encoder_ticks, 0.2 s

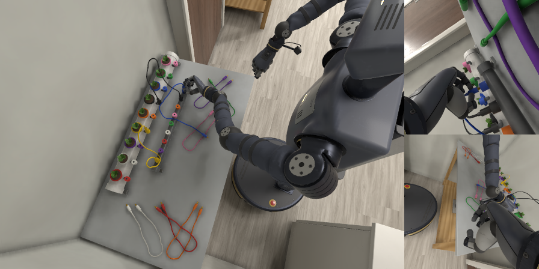R joints 50 89 -91 126 94 -28 -49, 308 -280 140, 0 0 -100, 34 94 0, 12, tips 18 28 107, 18 66 108, 6 44 74, -10 41 66, -21 39 60. L joints 47 -10 -96 39 -46 -53 38, 661 -81 88, 87 46 -17, -46 89 -1, 1, tips 15 -34 106, 18 -56 109, 6 -45 63, -11 -43 56, -22 -42 51. Torso joints 781. Base. Camera 251 413 1106, 19 -28 -94, -90 -42 -5
2620,3058,1011,3484,3119,1731,1491,12,18,28,107,18,66,108,6,44,74,-10,41,66,-21,39,60,2578,1932,951,2496,1522,1450,2483,1,15,-34,106,18,-56,109,6,-45,63,-11,-43,56,-22,-42,51,781,0,0,2048

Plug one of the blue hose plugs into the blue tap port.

2620,3056,1011,3482,3119,1730,1492,11,18,28,107,18,66,108,6,44,74,-10,41,66,-21,39,60,2561,1924,986,2468,1481,1471,2489,0,17,-49,96,23,-37,95,6,-46,63,-11,-43,56,-22,-42,51,782,0,0,2048
